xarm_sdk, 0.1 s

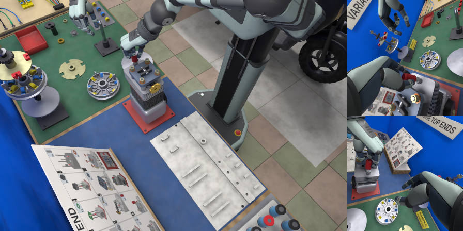R 536 -202 303, -22 26 -94, 76 64 0, 14, tips 12 21 104, 13 58 105, 5 37 62, -9 34 55. L 476 -64 263, -1 -2 -100, -87 50 0, 7, tips 13 -24 104, 13 -51 106, 5 -37 56, -9 -35 50. Base. Camera 723 452 880, -31 -37 -88, -80 59 4
right.set_servo_cartesian([536.1, -201.5, 302.9, 179.7, -20.1, 130.2])
right.set_gripper_position(148)
right.move_thumb(12.0, 21.0, 104.3)
right.move_index(13.1, 58.4, 105.0)
right.move_middle(5.3, 36.7, 62.4)
right.move_ring(-8.7, 34.0, 55.0)
left.set_servo_cartesian([476.3, -63.8, 263.4, -179.9, -1.0, -120.0])
left.set_gripper_position(79)
left.move_thumb(12.7, -23.9, 104.4)
left.move_index(13.1, -51.2, 105.9)
left.move_middle(5.5, -36.7, 56.1)
left.move_ring(-8.9, -34.7, 49.9)
base.move(0.0, 0.0, 0.0)

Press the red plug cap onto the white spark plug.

right.set_servo_cartesian([536.2, -201.4, 302.8, 179.8, -20.0, 130.2])
right.set_gripper_position(143)
right.move_thumb(11.9, 20.9, 104.4)
right.move_index(13.8, 58.1, 105.1)
right.move_middle(5.2, 36.9, 61.7)
right.move_ring(-8.7, 33.8, 54.8)
left.set_servo_cartesian([475.8, -63.5, 265.7, -179.9, -1.1, -120.0])
left.set_gripper_position(0)
left.move_thumb(12.6, -28.9, 103.2)
left.move_index(13.5, -46.7, 104.7)
left.move_middle(5.5, -36.9, 57.2)
left.move_ring(-8.9, -34.9, 50.9)
base.move(0.0, -0.1, 0.0)
